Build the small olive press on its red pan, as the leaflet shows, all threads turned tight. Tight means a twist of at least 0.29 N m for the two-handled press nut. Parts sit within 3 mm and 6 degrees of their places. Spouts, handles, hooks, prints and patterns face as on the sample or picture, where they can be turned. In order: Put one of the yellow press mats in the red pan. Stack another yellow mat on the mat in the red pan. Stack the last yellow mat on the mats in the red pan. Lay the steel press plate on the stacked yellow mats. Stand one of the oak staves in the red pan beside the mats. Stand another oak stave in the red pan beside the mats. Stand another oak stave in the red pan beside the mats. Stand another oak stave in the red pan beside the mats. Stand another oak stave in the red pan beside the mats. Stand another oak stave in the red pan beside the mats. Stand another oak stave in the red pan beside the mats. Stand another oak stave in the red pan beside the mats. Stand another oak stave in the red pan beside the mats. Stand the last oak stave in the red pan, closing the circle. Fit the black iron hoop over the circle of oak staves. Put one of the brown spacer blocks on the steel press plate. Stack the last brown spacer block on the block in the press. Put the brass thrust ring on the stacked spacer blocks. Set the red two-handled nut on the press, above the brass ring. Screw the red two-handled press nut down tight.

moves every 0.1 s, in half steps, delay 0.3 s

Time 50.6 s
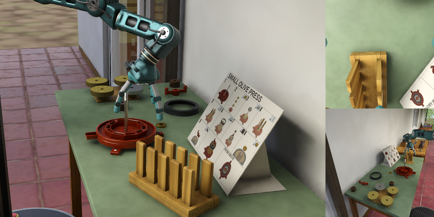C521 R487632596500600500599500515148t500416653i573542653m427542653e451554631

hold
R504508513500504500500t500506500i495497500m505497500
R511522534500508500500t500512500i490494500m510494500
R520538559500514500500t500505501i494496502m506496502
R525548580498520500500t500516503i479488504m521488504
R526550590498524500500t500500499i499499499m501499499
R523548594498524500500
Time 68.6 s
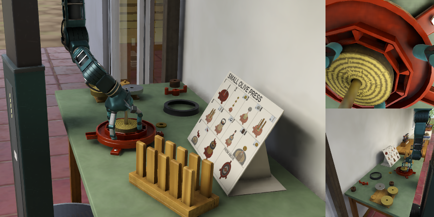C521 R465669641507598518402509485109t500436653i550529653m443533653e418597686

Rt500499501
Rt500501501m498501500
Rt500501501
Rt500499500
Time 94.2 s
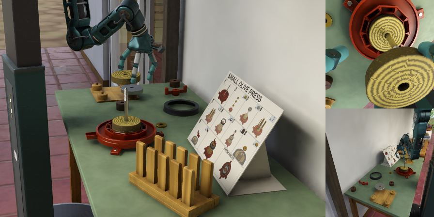C521 R477624658484599493411483458108t500444653i557533654m443533654e424596688

hold
hold
R497514501
R496526500499500502500
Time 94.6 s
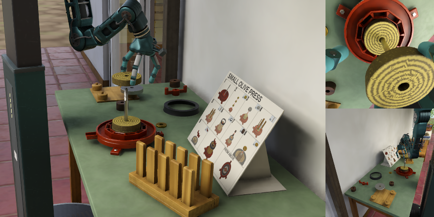C521 R478624654482598494408481465108t500444653i557533654m443533654e426596686

R498524499
R500518500
R500516500
R500518500
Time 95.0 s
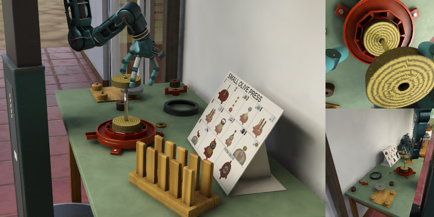C521 R478626654482598493408481465108t500444653i557533654m443533654e424596687

R500532500
R500548500
R500560500
R499568502
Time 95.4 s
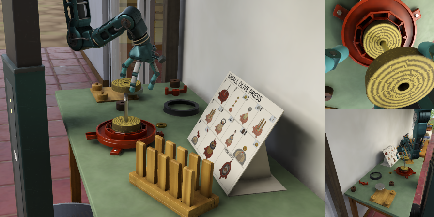C521 R478631654482598493408481465108t500444653i557533654m443533654e423596688

R499570502
R500568500
R500566500
R500562500
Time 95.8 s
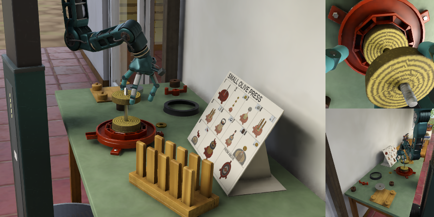C521 R478644654482598493408480465108t500444653i557533654m443533654e420597690

R500544500
R500524500
R500510500
hold
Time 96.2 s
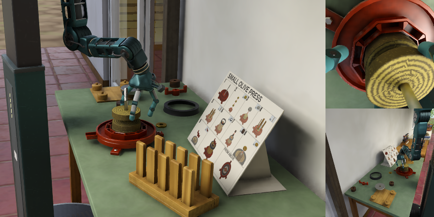C521 R478659654482598493408480465108t500444653i557533654m443533654e419597691

hold
R500500500t500503500i503502500m497502500
Ri504502500m496502500
Ri505503499m495503499
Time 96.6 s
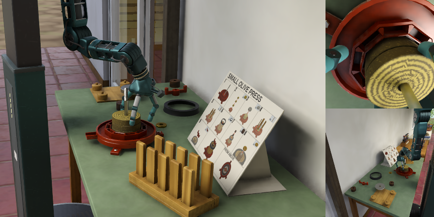C521 R478662654482598493408481465108t500444653i557533654m443533654e419597691

Rt500502499i504503499m496503499
Ri504502499m496502499
Rm497502499
Rt500501500i502501500
